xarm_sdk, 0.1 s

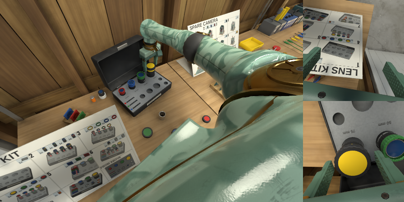R 561 -460 913, 0 0 -100, -4 100 0, 72. L 363 267 1127, -1 1 -100, 30 95 1, 110. Base. Head -42 55. Camera 95 -49 1443, 43 -38 -82, -67 -74 0
right.set_servo_cartesian([560.9, -459.7, 913.3, -179.8, 0.0, -178.0])
right.set_gripper_position(553)
left.set_servo_cartesian([363.1, 267.4, 1126.6, 179.7, -0.4, 162.7])
left.set_gripper_position(850)
base.move(0.0, 0.0, 0.0)
head.move(-42.0, 55.0)

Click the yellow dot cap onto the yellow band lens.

right.set_servo_cartesian([560.6, -460.5, 917.8, -179.7, 0.1, -178.0])
right.set_gripper_position(538)
left.set_servo_cartesian([362.6, 267.6, 1127.1, 179.7, -0.4, 162.7])
base.move(0.0, -0.1, 0.0)
head.move(-41.9, 54.9)
